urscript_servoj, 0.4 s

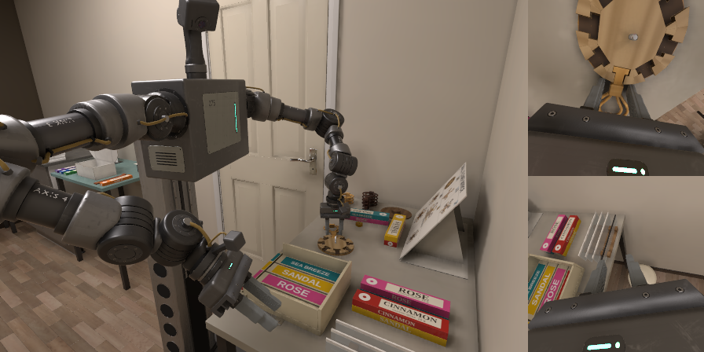R joints -1 91 -41 134 2 -36 -98, 434 -417 1049, 76 14 -64, 18 -98 0, 36. L joints 74 34 -114 99 -60 -18 -103, 446 258 855, 0 0 -100, -97 -24 0, 39. Torso joints 876. Base. Camera 584 -793 1423, -36 88 -30, 93 37 -4
servoj([-0.0152, 1.5821, -0.7144, 2.3433, 0.0363, -0.6234, -1.7062]) # right
rq_move(172) # right
servoj([1.2933, 0.5981, -1.9847, 1.7348, -1.0399, -0.3148, -1.7950]) # left
rq_move(164) # left
set_torso([0.876])
set_base([0.000, 0.000, 0.0000])

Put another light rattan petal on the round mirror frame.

servoj([-0.0161, 1.5829, -0.7155, 2.3438, 0.0391, -0.6234, -1.7075]) # right
servoj([1.3199, 0.6125, -1.9772, 1.7754, -1.0677, -0.3084, -1.7684]) # left
rq_move(157) # left
set_base([0.000, 0.000, 0.0001])
